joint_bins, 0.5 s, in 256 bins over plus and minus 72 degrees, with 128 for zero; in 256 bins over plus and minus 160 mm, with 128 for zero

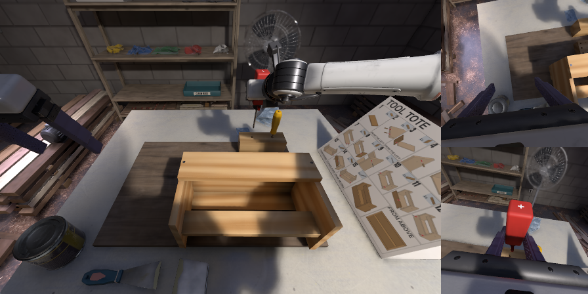R joints 109 29 -112 92 -131 55 82, 703 -132 256, 83 2 -56, 3 -100 0, 42. L joints 113 75 -83 123 -84 98 -131, 414 325 289, 34 0 -94, 0 -100 0, 112. Torso joints 316. Base. Head 0 43. Camera 153 0 530, 73 0 -68, 0 -100 0

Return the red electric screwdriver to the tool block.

122 126 127 126 121 128 133 64 128 128 128 128 128 128 128 222 128 128 128 128 128 128
